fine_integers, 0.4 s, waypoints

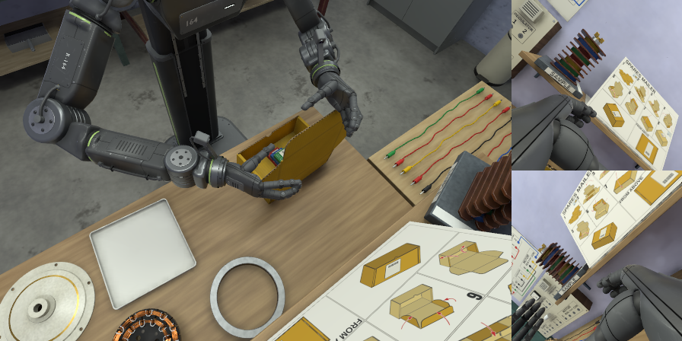R 564 -136 273, 17 98 1, 98 -17 6, 81, tips 12 -11 103, 18 89 104, 3 90 106, -10 90 102, -24 88 86. L 556 -20 337, 38 -93 1, -93 -38 -6, 81, tips 13 10 103, 18 -89 104, 4 -89 105, -10 -90 103, -24 -88 86. Base. Camera 736 -383 778, -34 34 -88, 62 78 6
56450,-13580,27317,-13063,-11589,-13822,8060,1238,-1055,10321,1774,8897,10428,315,8956,10564,-1026,9016,10223,-2365,8782,8578,55557,-1976,33684,14647,-10476,15300,8060,1276,1030,10325,1751,-8903,10411,354,-8935,10501,-1032,-8978,10261,-2359,-8778,8581,0,0,0

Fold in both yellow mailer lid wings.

56565,-13562,27257,-13086,-11656,-13794,8060,1244,-1065,10341,1813,8891,10434,319,8970,10563,-1020,8949,10220,-2371,8772,8608,51362,-2016,31495,13561,-11221,16560,8060,1283,1032,10326,1748,-8904,10410,361,-8920,10483,-1027,-8931,10261,-2314,-8781,8576,-11,4,-1
